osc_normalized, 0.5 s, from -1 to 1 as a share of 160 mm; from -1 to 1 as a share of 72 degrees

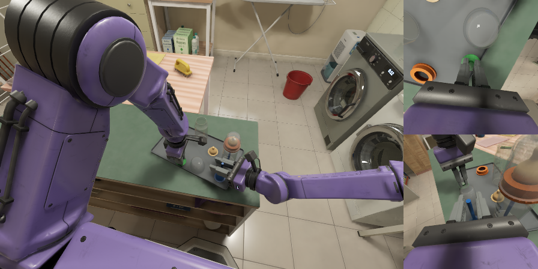R 409 42 82, 30 89 -34, 95 -32 0, 26. L 424 185 33, 0 0 -100, -100 0 0, 13. Base. Camera 123 19 619, 59 16 -79, 25 -97 0

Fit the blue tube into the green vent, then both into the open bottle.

[0.001, 0.007, 0.061, 0.000, 0.000, 0.000, 0.79, 0.018, -0.009, 0.262, 0.000, 0.000, 0.000, 0.78, 0.000, 0.000, 0.000]
